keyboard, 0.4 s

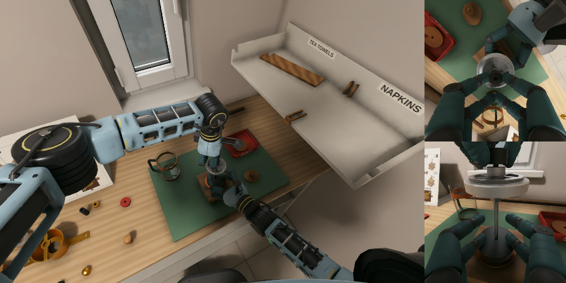R 14 661 337, -62 21 76, 78 0 63, 31, tips 19 -23 131, 19 24 131, -19 25 131, -19 -23 131. L -5 561 346, -1 100 0, -24 0 -97, 15, tips 18 16 131, 19 -15 131, -19 -6 128, -19 6 128. Base. Camera 761, 0 80 60, 100 0 0

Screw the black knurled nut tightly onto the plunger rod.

R> ring 0 -2 1 L> d2 w2 e10 z4 thumb 1 14 4 index -3 -22 8 middle 0 -12 4 ring 0 11 4
